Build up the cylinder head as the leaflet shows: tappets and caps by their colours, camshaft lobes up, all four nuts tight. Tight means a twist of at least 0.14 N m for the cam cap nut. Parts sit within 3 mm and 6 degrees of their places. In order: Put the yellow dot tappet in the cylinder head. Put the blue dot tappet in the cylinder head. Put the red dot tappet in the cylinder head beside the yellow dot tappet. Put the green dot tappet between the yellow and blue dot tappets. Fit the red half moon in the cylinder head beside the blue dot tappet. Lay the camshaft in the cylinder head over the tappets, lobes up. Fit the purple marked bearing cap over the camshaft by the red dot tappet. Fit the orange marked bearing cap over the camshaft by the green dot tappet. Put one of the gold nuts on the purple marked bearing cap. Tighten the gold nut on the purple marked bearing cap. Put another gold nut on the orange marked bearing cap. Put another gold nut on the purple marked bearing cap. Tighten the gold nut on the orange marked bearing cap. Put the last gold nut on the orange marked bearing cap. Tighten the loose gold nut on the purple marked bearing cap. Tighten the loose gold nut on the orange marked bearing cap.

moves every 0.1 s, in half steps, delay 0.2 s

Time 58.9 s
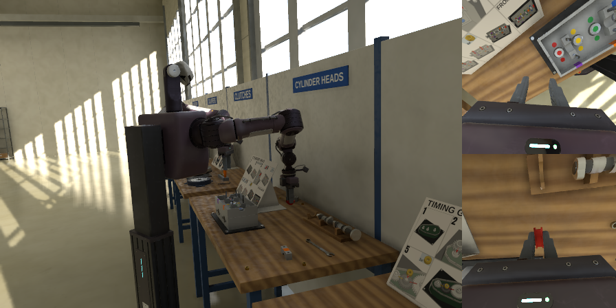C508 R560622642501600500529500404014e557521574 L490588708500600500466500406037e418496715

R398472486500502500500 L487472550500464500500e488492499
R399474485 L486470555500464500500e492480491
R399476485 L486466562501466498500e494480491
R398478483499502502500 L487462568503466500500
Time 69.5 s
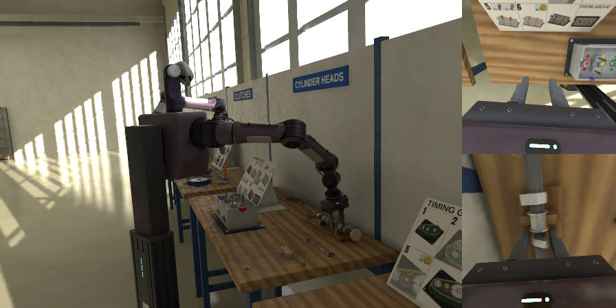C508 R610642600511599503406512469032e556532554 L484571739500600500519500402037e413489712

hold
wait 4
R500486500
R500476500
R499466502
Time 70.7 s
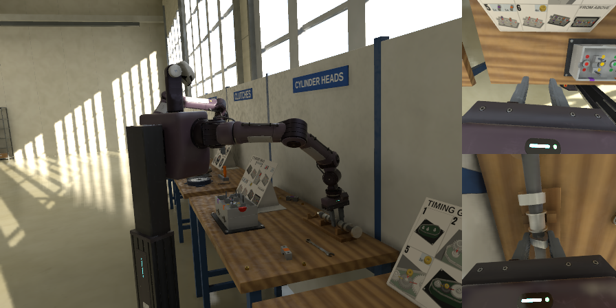C508 R610638600511599503406512469032e555530552 L484571739500600500519500402037e413489712

R468462519500480500500
R456468525500472500500
R450468530500468500500
R450470530500466500500e500486497
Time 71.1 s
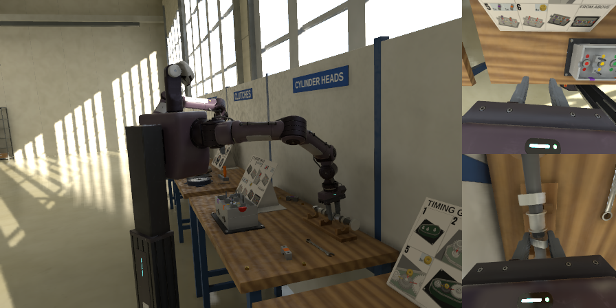C508 R606632603511599504409512460032e554527549 L484571739500600500519500402037e413489712

R454472528501466498500e499484502
R458478523500466500500
R460478523500466500500
R463478522502466501500
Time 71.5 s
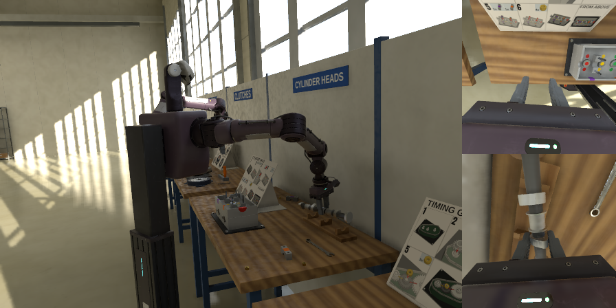C508 R595627609510599507425512435032e553524547 L484572739500600500519500402037e413489712

R466480519502466501500
R467482518500464500500
R468482519500464500500
R470482517500466500500
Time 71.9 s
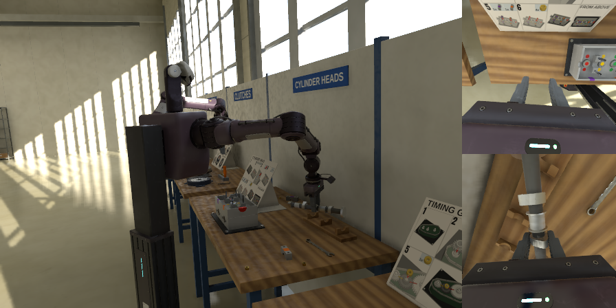C508 R588625614506599510445512417032e553524546 L484571739500600500519500402037e413489712

R471482516501466498500
R471482516501466498500
R472482514500468500500
R472484514500466500500
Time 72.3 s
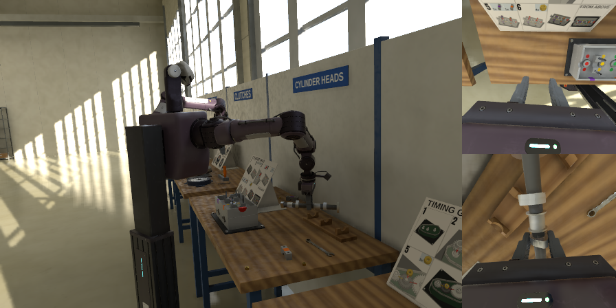C508 R583623617504599511467512406032e553523547 L484571739500600500519500402037e413489712

R475484514500466500500
R475484514500466500500
R472482514500466500500
R473484512500466500500
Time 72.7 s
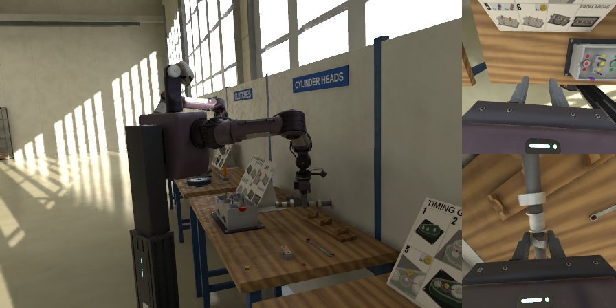C508 R578622620501599512493512401032e554522548 L484571739500600500519500402037e413489712

R475484514500466500500
R475484514500466500500
R475482514502466501500
R473482512502466501500
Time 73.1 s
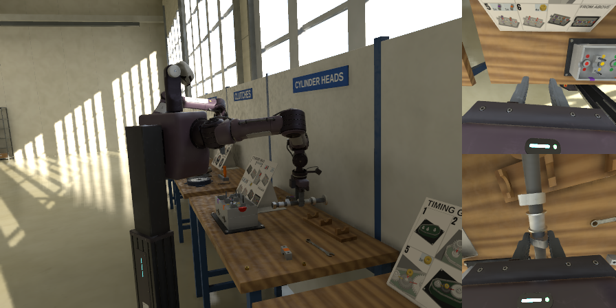C508 R573620623498599511521512403032e554521550 L484571739500600500519500402037e413489712

R474484511501466498500
R474484511501466498500
R473484512500466500500
R475484514500464500500
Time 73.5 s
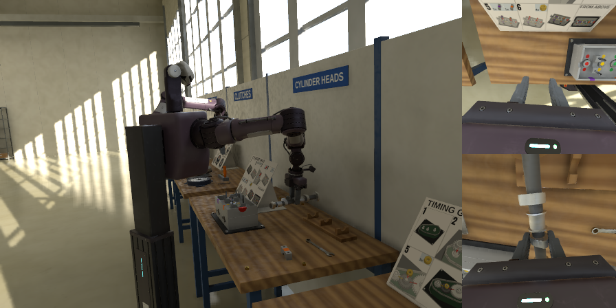C508 R567619627494599511549512414032e555520552 L484571739500600500519500402037e413489712

R475484514500464500500
R473484512500466500500
R472482514500466500500
R472482514500466500500
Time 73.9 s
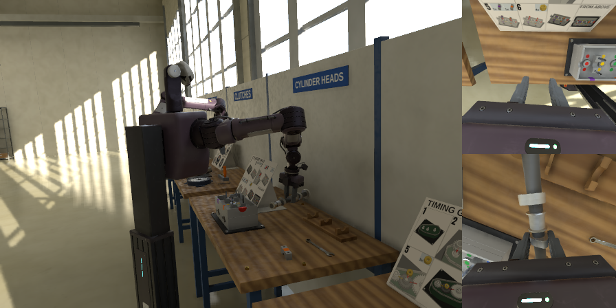C508 R563618629491599509569512429032e555519555 L484571739500600500519500402037e413489712

R472482514500466500500
R472484514500466500500
R470482517501466498500
R468482516500466500500e501484538
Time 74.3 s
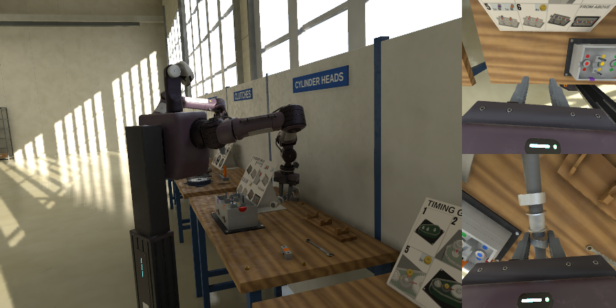C508 R556616633489599506587512453032e556517561 L484571739500600500519500402037e413489712

R465480516500466500500e500482540
R464480518500466500500e500484537
R463482520500464500500
R459480522500464500500
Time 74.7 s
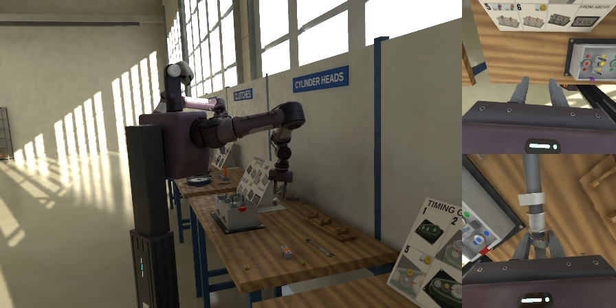C508 R550614637488599503597512478032e556514567 L484571739500600500519500402037e413488712

R454478525500466500500
R450476530501466498500
R445474534501466498500
R437472538500472500500
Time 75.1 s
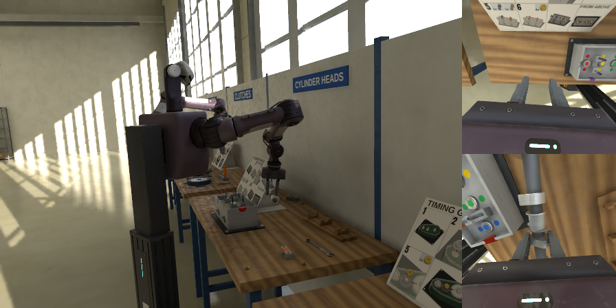C508 R541611642488599499599512506032e556511576 L484571739500600500519500402037e413488712

R428470543500478500500
R417470548500486500500e482486571
R413468552e476486575
R412472554e474492575
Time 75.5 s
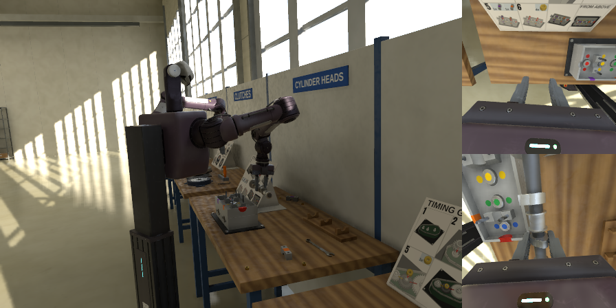C508 R528608649489599497596512524032e554509585 L484571739500600500519500402037e413488712

R410480553502500501500e468496576
R412496551e464504578
R418512549e461516578
R441532536e470530563
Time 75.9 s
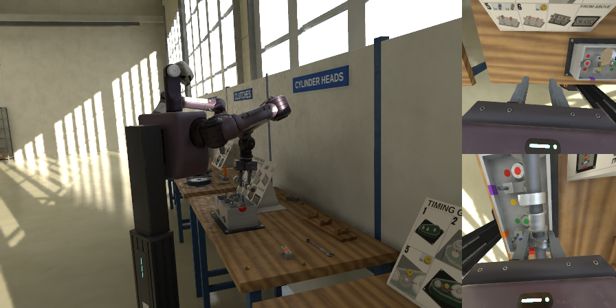C508 R506604663489599497596512526032e546508606 L483571739500600500519500402037e413488712

R463544522e480534543
R485542506e484528528
R497528498e492518514
R504508495e500512503
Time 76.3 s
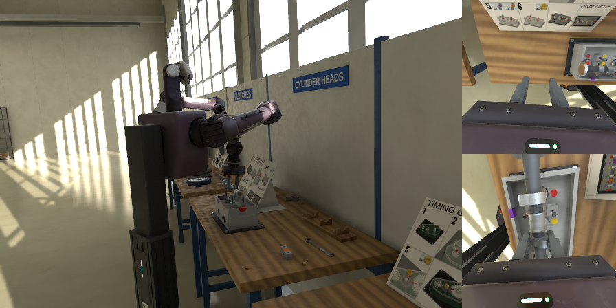C508 R494613671489599497596512526032e540515617 L483572739500600500519500402037e413488712

Re499502502
R501492496
hold
hold
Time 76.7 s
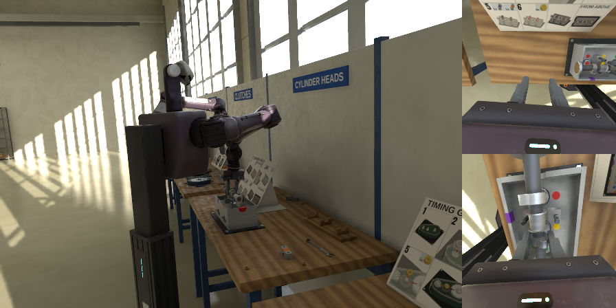C508 R495617670488599497596512526032e541516617 L483571739500600500519500402037e413488712

hold
R502490494
R503490492
hold
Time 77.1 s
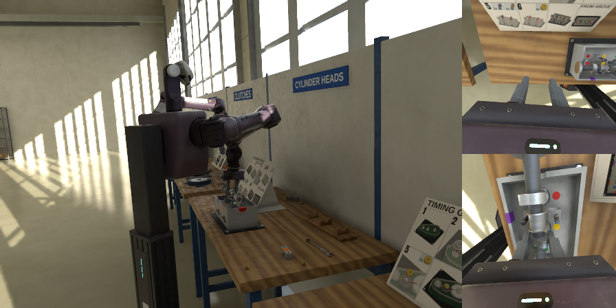C508 R495617670488599497596512526032e541516617 L483571739500600500519500402037e413488712

hold
hold
R501492498
R501496498
R502500497498500499500
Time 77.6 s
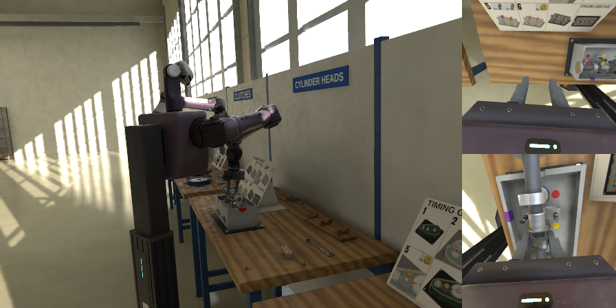C508 R495617670488599497596512526032e541516616 L483571739500600500519500402037e413488712

R502502497
R502500497501498498500
R502500497501498498500
R502500497
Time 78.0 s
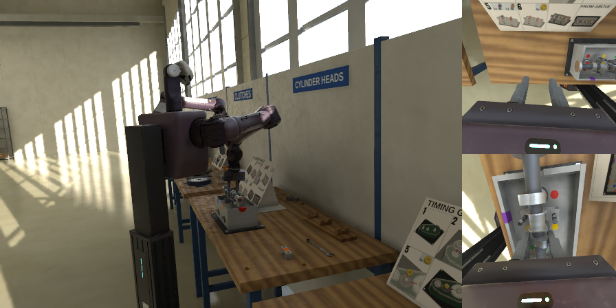C508 R496619670489599496596511526032e541517617 L483571739500600500519500402037e413488712

R500500497
R498500499
R500502497
R500502497
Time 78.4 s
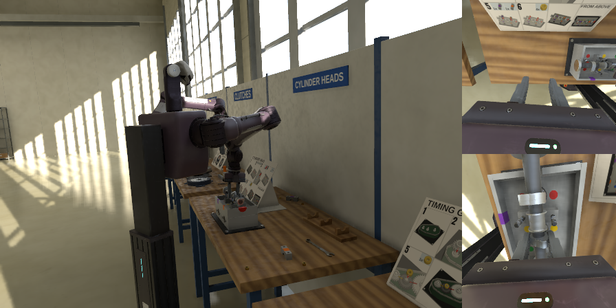C508 R496621670490599497596511527032e540518618 L483571739500600500519500402037e413488712

R500500497
R500500497
R501500496
R501502496
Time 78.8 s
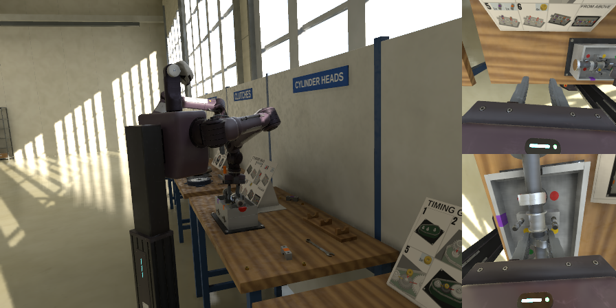C508 R496623670490599497596511527032e540520618 L483571739500600500519500402037e413488712

R500502497
R500500497
hold
hold
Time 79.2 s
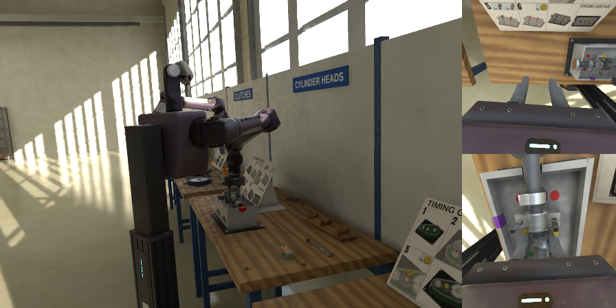C508 R496625670490599497596511527032e540521619 L483571739500600500519500402037e413488712

R500492497
hold
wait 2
R500490497
hold
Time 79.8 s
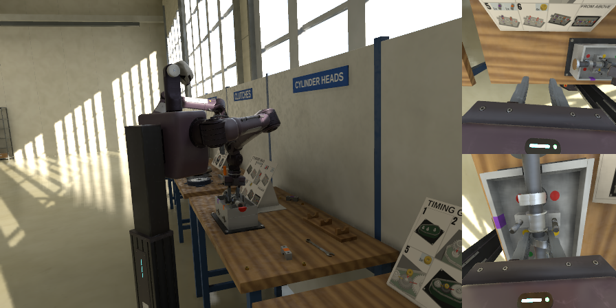C508 R496625670490599497596511527032e540521618 L483571739500600500519500402037e413488712

hold
hold
hold
R500498497500500500514
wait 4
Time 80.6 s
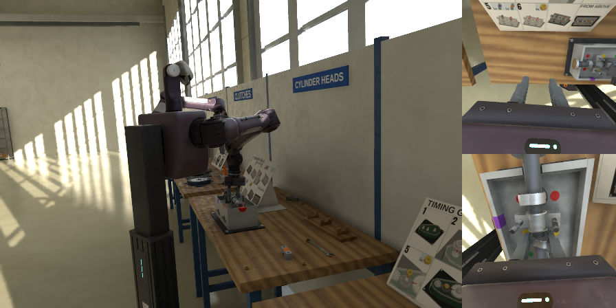C508 R496625670490599497596511527032e540521619 L483571739500600500519500402037e413488712

hold
R499494494
R501480496501500498500
R502464497
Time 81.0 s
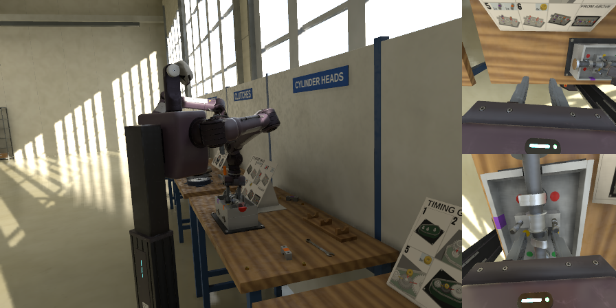C508 R496624670490599496596511527046e540520619 L483571739500600500519500402037e413488712

R501456496500500497500
R509454494500502497500
R526460489501506498500
R549470482501510498492
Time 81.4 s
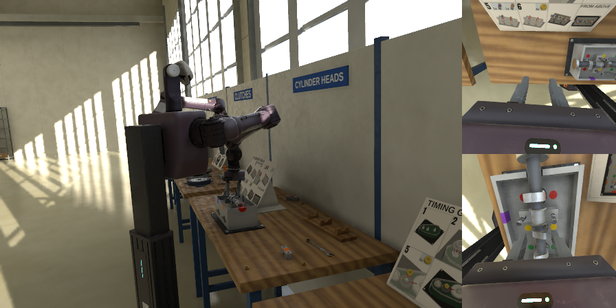C508 R497616670492600497596509526046e541515617 L483571739500600500519500402037e413488712

R574482475501518496500
R586492472501524496500
R586498472501530496500
R582504471501532496500
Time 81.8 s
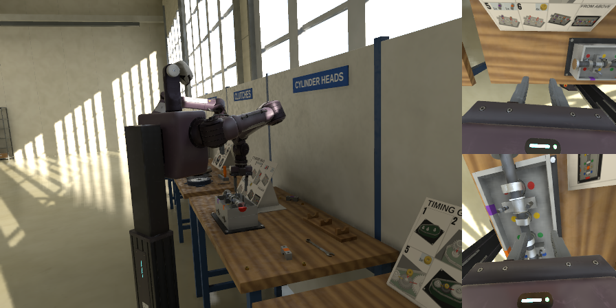C508 R511612666494600499599506514038e547513606 L483571739500600500519500402037e414488712

R576510475501532496500
R572524477499532494500
R568544476498532496500e509522484
R556556479500526497500e507526490
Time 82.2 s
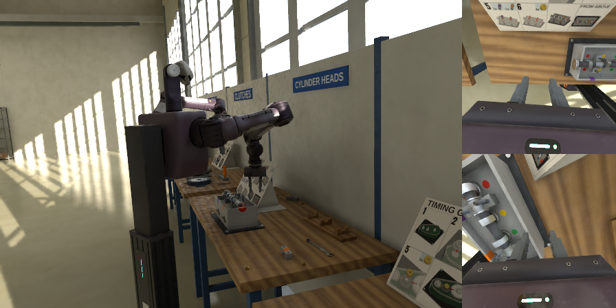C508 R527613662496600500600504492038e551514598 L483571739500600500519500402037e413488712

R534560488501518496500
R516556492501512496500
R505540496500508497500
R501524498
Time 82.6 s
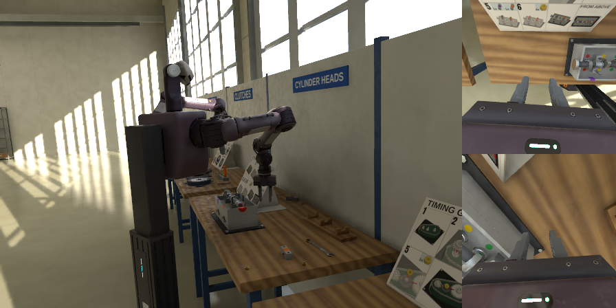C508 R538628658499600500597501474038e553521596 L484571739500600500519500402037e413488712

R497510498
R497500498501500498500
R498498499
hold
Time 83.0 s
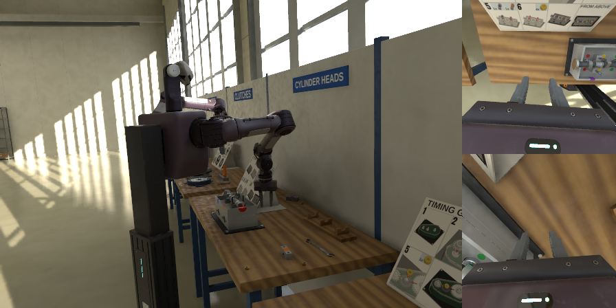C508 R538631658500600500596500472038e553523597 L483571739500600500519500402037e413488712

hold
hold
R497498500
hold
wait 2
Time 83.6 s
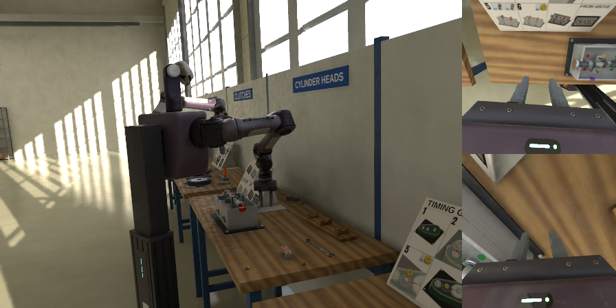C508 R538631659500600500596500472038e553523597 L483571739500600500519500402037e413488712

B501501498
B503505491
B507511480
B511517468
B515523457
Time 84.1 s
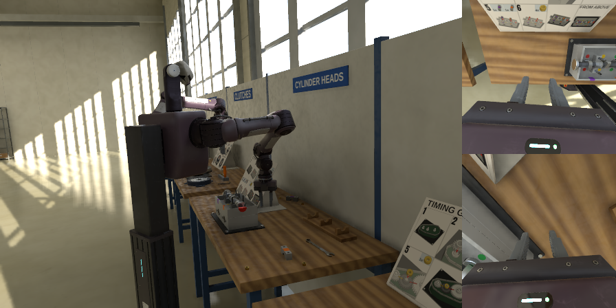C508 R538631658500600500596500471038e552523596 L485571739500600500518500402037e414488713

B518527448
B521531441
B524534434
B526537428
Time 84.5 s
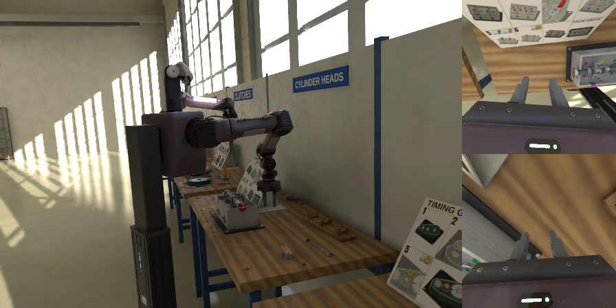C508 R543631655500600500591500459038e549523592 L500571742500600500506500400037e427488725

B527539425
B527539424
B528539424
B527538425
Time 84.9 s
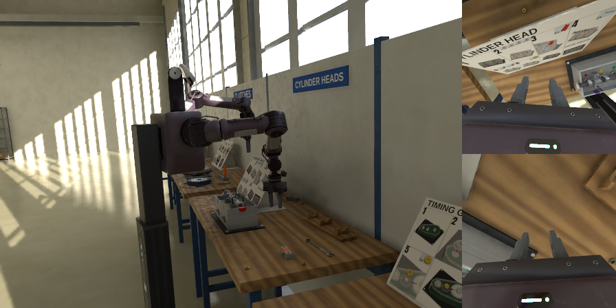C508 R551631648500600500579500438038e540523584 L530571743500600500481500402037e459488746

B526537429
B524534434
B521530441
B518526449
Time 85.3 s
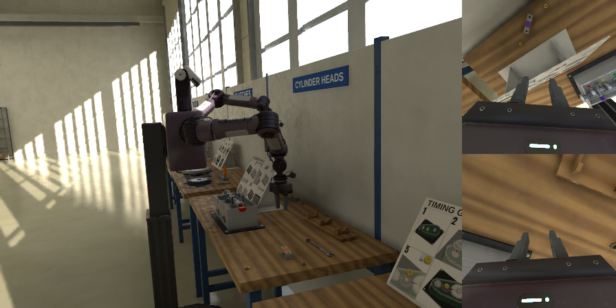C508 R556631641500600500565500424038e534523581 L555571738500600500462500408037e481488754

B514522458
B511517468
B507511480
B503505491
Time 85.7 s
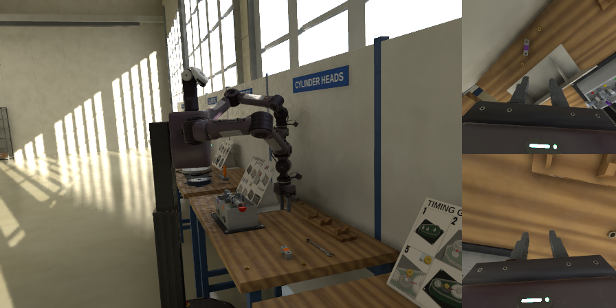C508 R559631635500600500551500414038e527523579 L573571730500600500447500415037e503488758

hold
hold
hold
hold
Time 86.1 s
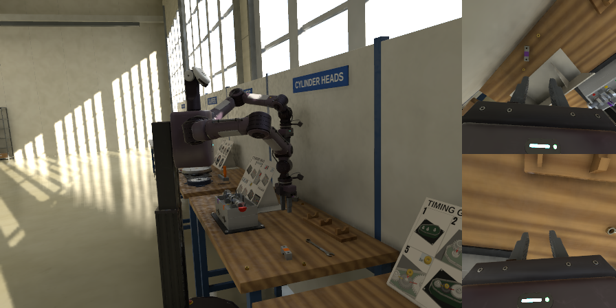C508 R559631633500600500548500412038e526523578 L577571728500600500444500417037e509488759

hold
hold
hold
hold
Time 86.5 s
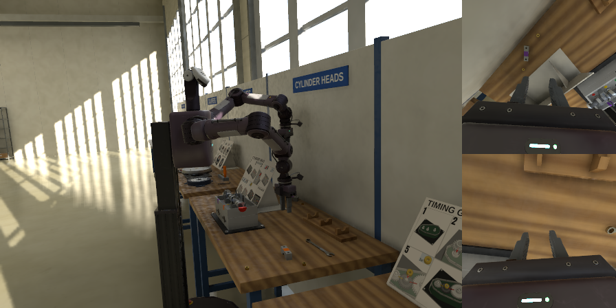C508 R559631633500600500548500412038e526523578 L577571728500600500444500417037e509488758

L498516503
L502536507
L506558515
L508572519
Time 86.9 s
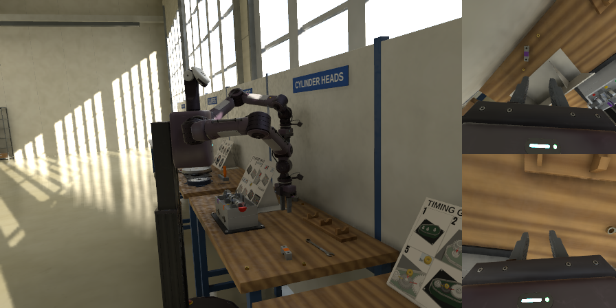C508 R559631633500600500548500412038e526523578 L577574729500600500444500417037e510490759

L508582519
L510588520500502500500
L510592520e526566505
L510590520e525574506
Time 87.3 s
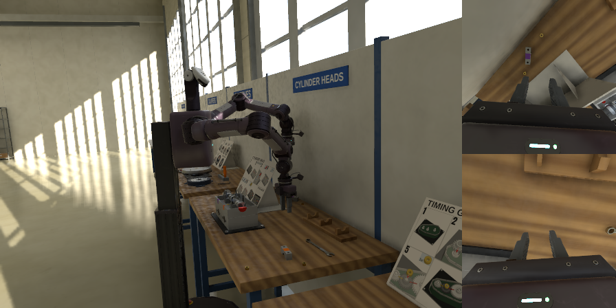C508 R559631633500600500548500412038e526523578 L580588732500600500444500417037e513497761

L510590520e522572501
L510590520500502497500e521570496
L507584518e518566493
L506576515e516560485
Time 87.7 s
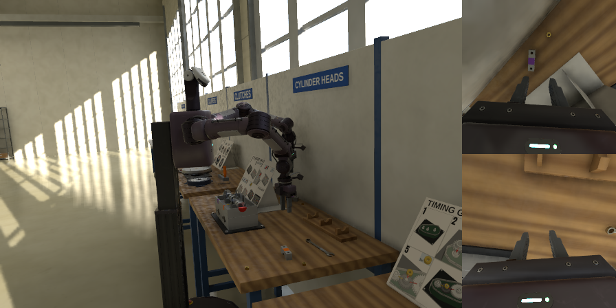C508 R559631633500600500548500412038e526523578 L583612737500600500443500418037e518515762

L506570512e516552479
L504562511e514544481
L502546507e513534482
L498532503
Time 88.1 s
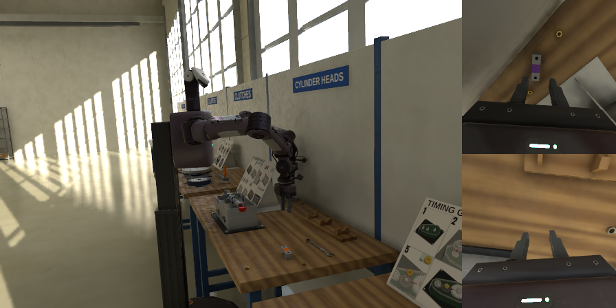C508 R559631633500600500548500412038e526522579 L585628741500600500443500418037e521525760

L498512499
L498500499500500500500
hold
hold
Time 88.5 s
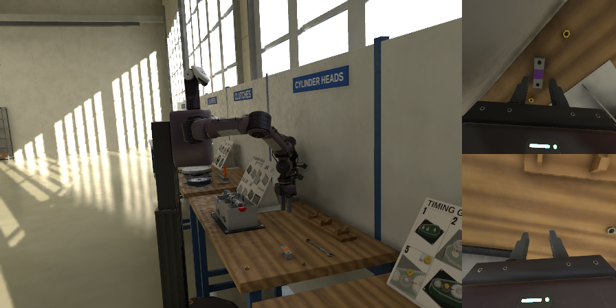C508 R559631633500600500548500412038e526522579 L585635742501600500443500418037e521528760

L497516500
L497532500
L496536502500498500500
L497532500
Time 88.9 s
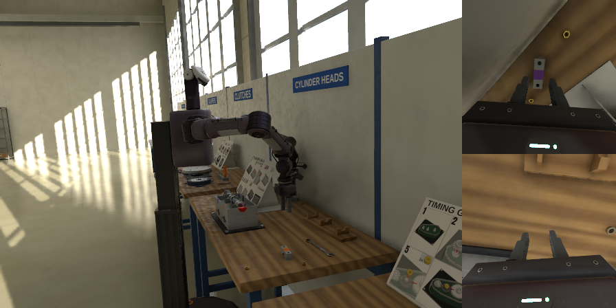C508 R559631633500600500548500412038e526522579 L585637742500600500443500418037e522531758

L497526498
L496518499501500498472
L497508500
L496504499500500500500
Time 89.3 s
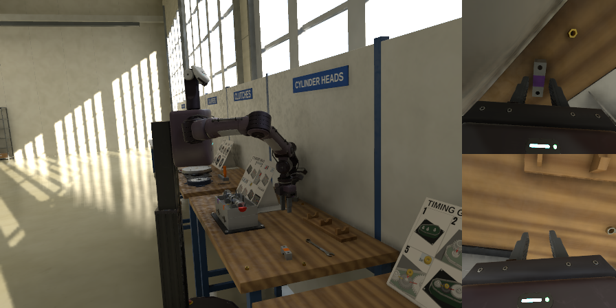C508 R559631633500600500548500412038e526522579 L585644742500600500444500417037e522535756

L497500498
hold
hold
hold
